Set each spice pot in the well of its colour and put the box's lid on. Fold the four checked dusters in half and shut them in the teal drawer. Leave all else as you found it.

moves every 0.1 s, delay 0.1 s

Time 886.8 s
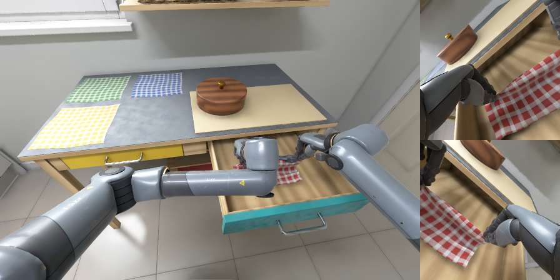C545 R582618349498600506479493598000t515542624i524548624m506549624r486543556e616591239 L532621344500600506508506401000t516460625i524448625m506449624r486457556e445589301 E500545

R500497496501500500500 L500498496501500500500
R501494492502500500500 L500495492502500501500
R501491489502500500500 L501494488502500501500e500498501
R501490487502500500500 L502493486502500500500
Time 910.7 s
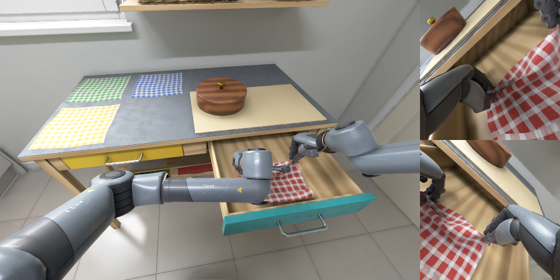C545 R577619349500600500479500598000t517540625i524554626m506550625r486543556e607512264 L532634341500600499508499400001t518457619i525440622m506440622r487460560e444591299 E500545

L499504499t500505501m500500501r500499499
Lt500504501i500499501m500500501r500499500
Lt500503501i500498501m500499501r500500502
Lt500503501r500500503
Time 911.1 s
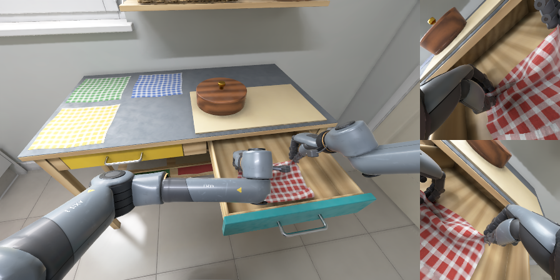C545 R577619349500600500479500598000t517540625i524554626m506550625r486543556e607512264 L532634342500600499508499400008t517464622i525440623m506439623r487459558e444591300 E500545

Lr500500503
Lt500502501r500500503
Li500498501r500501503
Lt500502501m500498501
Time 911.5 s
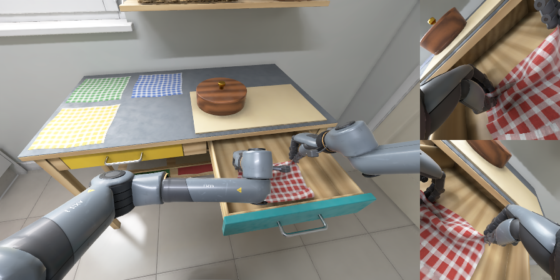C545 R577619349500600500479500598000t517540625i524554626m506550625r486543556e607512264 L532634341500600499508499400009t517465622i525440623m506439624r487459562e444591300 E500545

Lr500500502
Lm500499501
Lr500500501
hold
Lr500500501
Lr500500501
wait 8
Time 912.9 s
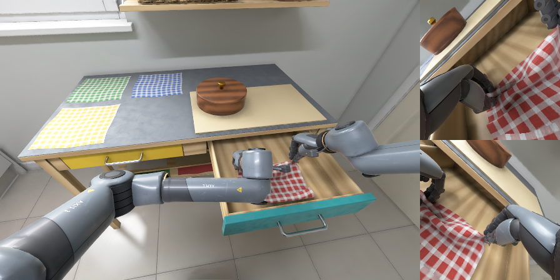C545 R577619349500600500479500598000t517540625i524554626m506550625r486543556e607512264 L532634341500600499508499400010t517466623i525440624m506439624r487459565e444591300 E500545

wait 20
Lt500496499i500501500m500502499
L499504499t501486495i500506498m500507497r500500498
Lt503476490i499511496m500512495r500500497
L499503500t503476489i499512496m500512495
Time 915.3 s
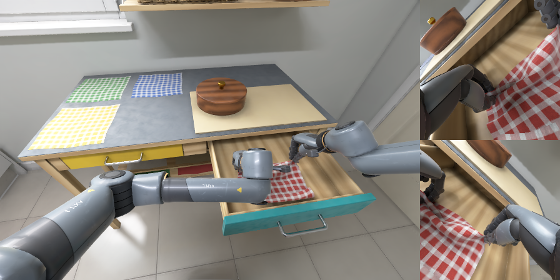C545 R577619349500600500479500598000t517540625i524554626m506550625r486543556e607512264 L532634341500600499508499400000t518459621i524443623m506443622r487459564e444591299 E500545

Lr500500497
Lt503478490r500500497
Li499513496m500509496
Lt503477489r500500497
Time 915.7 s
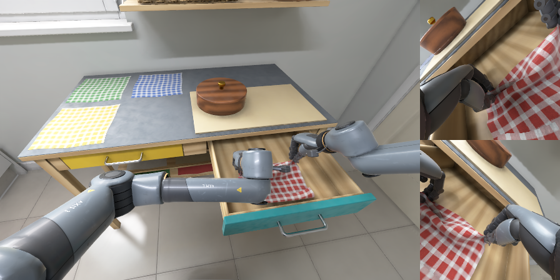C545 R577619349500600500479500598000t517540625i524554626m506550625r486543556e607512264 L532634341500600499508499400000t518458621i524443623m506445622r487459561e444591300 E500545

Li499514495m500510495
Lt503476489m500511495r500499498
Lr500499498
Lt503475488
Li499515494r500499499
Lm500511494
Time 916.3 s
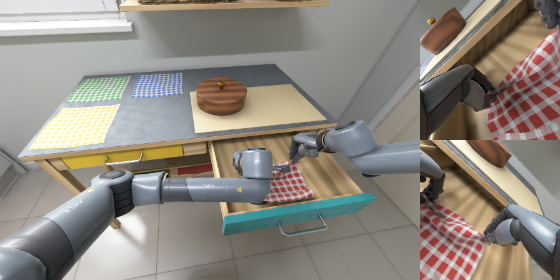C545 R577619349500600500479500598000t517540625i524554626m506550625r486543556e607512264 L532634341500600499508499400000t518459621i524443624m506446623r486457557e444591300 E500545

hold
Lr500499500
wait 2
R500499501 L499499500
R500497502 L499495501
R500496502 L498489502
R500495502501500500500 L498484502501500500500
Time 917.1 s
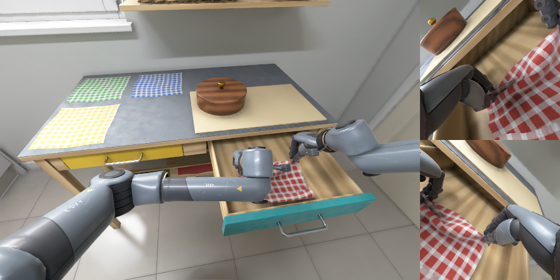C545 R577619350500600500479500598000t517540625i524554626m506550625r486543556e607512263 L531632341499600498508498400000t518458621i524443624m506446623r486457557e444591299 E500545

R499494503 L498482502
R499494503 L498483503
R500494503501500500500 L497483504t503475488
R500493503 L497483504501500500500
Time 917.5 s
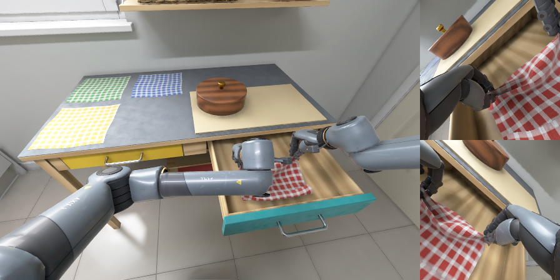C545 R577616351500600501479499598000t517540625i524554626m506550625r486543556e606511263 L530625343500600499508499400000t518458621i524443624m506446623r486457557e444589301 E500545

R500494503501500500500 L497483504502500500500
R500494503 L496483504502500500500
R500494503 L496485504e497492505
R499495502501500500500 L496487504501500501500
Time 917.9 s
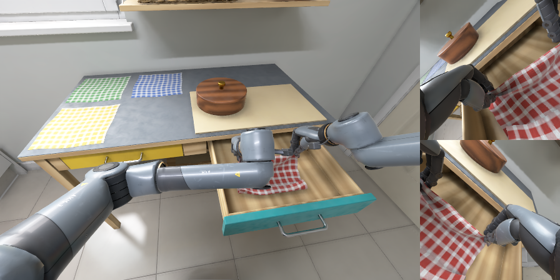C545 R577613352500600502479498598000t517540625i524554626m506550625r486543556e605509263 L529618345500600502508502400000t518458622i524443624m506446623r486457557e443587302 E500545

R500496501 L497489503
R500497501 L499492502501500500500
L499496501
hold
